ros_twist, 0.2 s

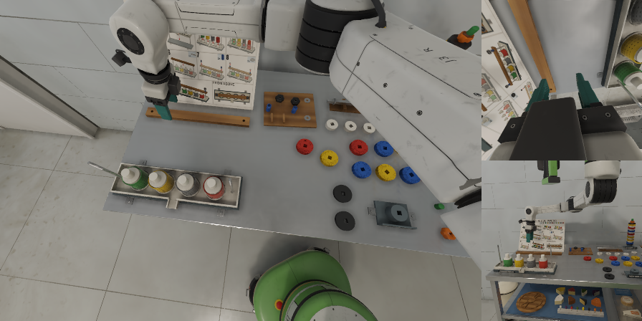R 893 229 147, 7 12 -99, -86 51 1, 56. Base. Head -24 69. Camera 493 172 583, 33 -15 -93, -41 -91 0

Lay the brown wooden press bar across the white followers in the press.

twist: {linear: {x: 0.216, y: 0.025, z: -0.061}, angular: {x: 0.15, y: -0.08, z: 0.00}}
gripper: {position: 0.056}
cmd_vel: {linear: {x: 0.000, y: 0.000}, angular: {z: 0.00}}
head: {pan: 0.00, tilt: 0.00}
